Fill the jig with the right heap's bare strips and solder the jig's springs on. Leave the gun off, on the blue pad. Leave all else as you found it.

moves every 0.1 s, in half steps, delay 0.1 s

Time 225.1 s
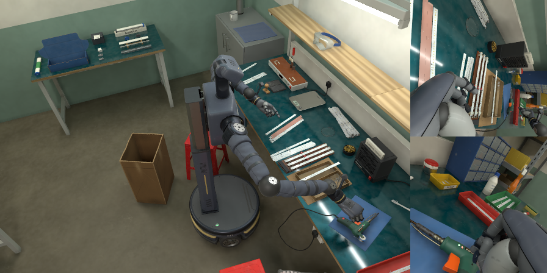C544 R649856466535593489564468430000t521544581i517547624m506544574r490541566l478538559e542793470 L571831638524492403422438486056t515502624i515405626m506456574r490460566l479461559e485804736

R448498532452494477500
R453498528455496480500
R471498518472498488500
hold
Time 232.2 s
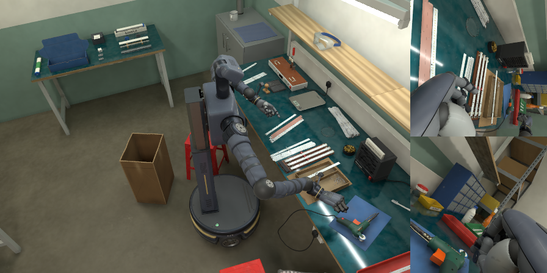C544 R636852473552574458557433453000t521544580i517547624m506544574r490541566l478538559e536794468 L571831638524492403423438486056t515502624i515405626m506456574r490460566l479461559e485804736

R470454524
R470454524
R472458523
R483474513
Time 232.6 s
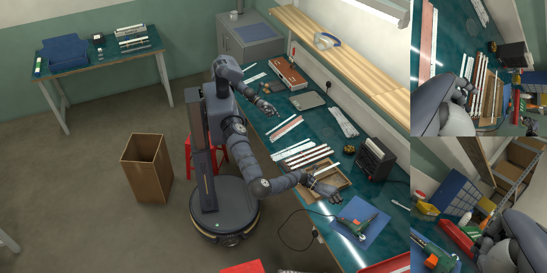C544 R629842479552574458557433453000t521544580i517547624m506544574r490541566l478538559e531790466 L571831638524492403423438486056t515502624i515405626m506456574r490460566l479461559e485804736

R495490503
hold
hold
hold
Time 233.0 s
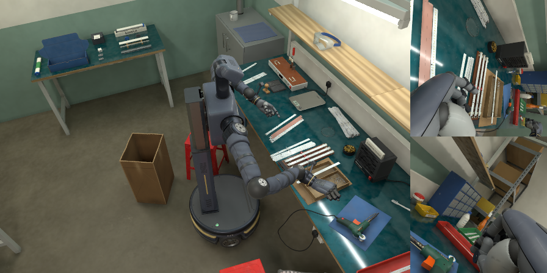C544 R627839480552574458557433453000t521544580i517547624m506544574r490541566l478538559e530789466 L571831638524492403423438486056t515502624i515405626m506456574r490460566l479461559e485804736

hold
Rt500500502i500504501m500500501
Rt499499517i498518504m500501512r500498505l500500501
Rt496482538i500538505m498512533r499501525l501497514
Rt494454540i502547501m498541546r498527550l499510539
Rt495450524i504540496m498554536r498555548l494543546
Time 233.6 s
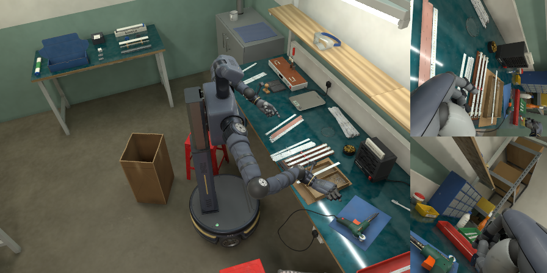C544 R627839480552574458557433453000t520542600i516564628m506545590r490538576l478537563e530789466 L571831638524492403423438486056t515502624i515405626m506456574r490460566l479461559e485804736

Rt498463504i504525495m500543515r498562526l493563527
Rt500483497m500523501r500534506l496552503
Rm500512499r500516498l500522495
Rm500507500r500507498l501509496
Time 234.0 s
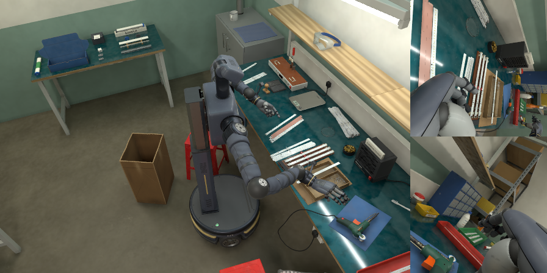C544 R627839480552574458557433453095t515491623i521603625m504599625r487600623l472595607e530789466 L571831638524492403423438486056t515502624i515405626m506456574r490460566l479461559e485804736

Rl500505497
hold
Rr500501500
hold
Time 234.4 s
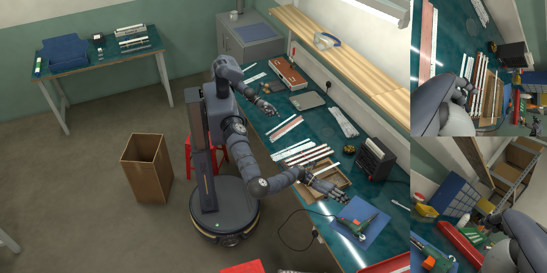C544 R627839480552574458557433453096t515488623i521604625m504606625r488606622l472604602e530789466 L571831638524492403423438486056t515502624i515405626m506456574r490460566l479461559e485804736

hold
hold
hold
hold
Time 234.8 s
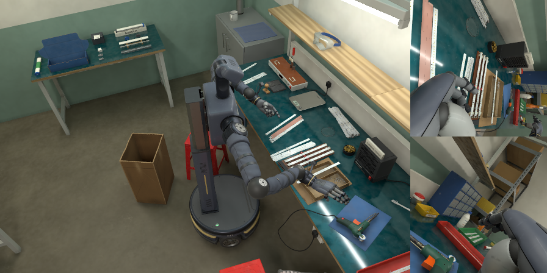C544 R627839480552574458557433453096t515488623i521604625m504606625r487607622l472604602e530789466 L571831638524492403423438486056t515502624i515405626m506456574r490460566l479461559e485804736

hold
hold
hold
hold
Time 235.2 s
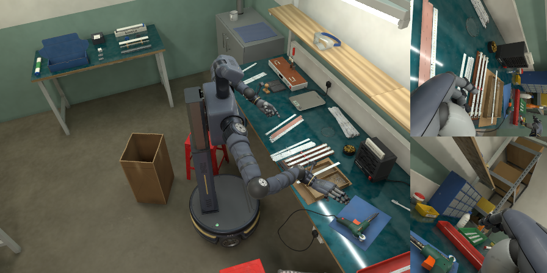C544 R627839480552574458557433453096t515488623i521604625m504606625r487607622l472604602e530789466 L571831638524492403423438486056t515502624i515405626m506456574r490460566l479461559e485804736

done
